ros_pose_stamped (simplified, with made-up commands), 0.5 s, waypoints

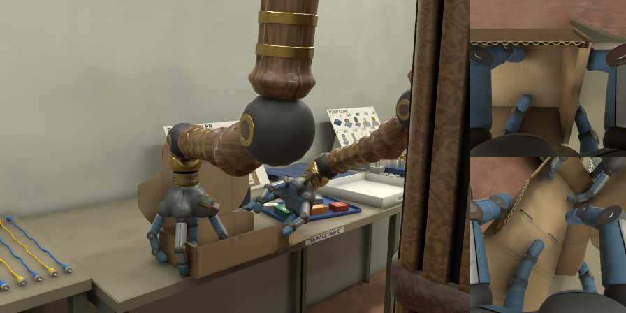R 508 -131 52, 3 89 -45, 100 -2 2, 157, tips 0 -81 180, 50 0 179, -1 95 179, -22 0 179. L 512 123 20, 0 -1 -100, -69 72 -1, 101, tips 0 62 179, 61 1 179, -1 -59 178, -61 0 179. Base. Camera -329 709 442, 74 -65 -17, -66 -75 0
right_pose: {position: {x: 0.5075, y: -0.1313, z: 0.0521}, orientation: {x: -0.606, y: -0.599, z: -0.381, w: 0.360}}
right_gripper: {position: 0.1568}
right_thumb: {thumb_x: 0.0000, thumb_y: -0.0812, thumb_z: 0.1803}
right_index: {index_x: 0.0500, index_y: 0.0001, index_z: 0.1791}
right_middle: {middle_x: -0.0005, middle_y: 0.0952, middle_z: 0.1788}
right_ring: {ring_x: -0.0225, ring_y: 0.0001, ring_z: 0.1791}
left_pose: {position: {x: 0.5121, y: 0.1227, z: 0.0204}, orientation: {x: 0.372, y: -0.928, z: 0.005, w: 0.004}}
left_gripper: {position: 0.1013}
left_thumb: {thumb_x: 0.0000, thumb_y: 0.0616, thumb_z: 0.1785}
left_index: {index_x: 0.0611, index_y: 0.0015, index_z: 0.1789}
left_middle: {middle_x: -0.0013, middle_y: -0.0593, middle_z: 0.1785}
left_ring: {ring_x: -0.0613, ring_y: -0.0002, ring_z: 0.1787}
base: {forward: 0.0000, left: 0.0000, turn_left: 0.000}

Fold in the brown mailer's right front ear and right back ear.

right_pose: {position: {x: 0.5085, y: -0.1314, z: 0.0518}, orientation: {x: -0.606, y: -0.598, z: -0.380, w: 0.360}}
right_gripper: {position: 0.1182}
right_thumb: {thumb_x: 0.0000, thumb_y: -0.0611, thumb_z: 0.1804}
right_index: {index_x: 0.0388, index_y: 0.0001, index_z: 0.1813}
right_middle: {middle_x: 0.0002, middle_y: 0.0767, middle_z: 0.1817}
right_ring: {ring_x: -0.0245, ring_y: 0.0001, ring_z: 0.1791}
left_pose: {position: {x: 0.5111, y: 0.1235, z: 0.0055}, orientation: {x: 0.375, y: -0.927, z: -0.018, w: -0.007}}
left_gripper: {position: 0.1136}
left_index: {index_x: 0.0622, index_y: -0.0082, index_z: 0.1809}
left_middle: {middle_x: 0.0053, middle_y: -0.0709, middle_z: 0.1815}
left_ring: {ring_x: -0.0605, ring_y: 0.0002, ring_z: 0.1786}
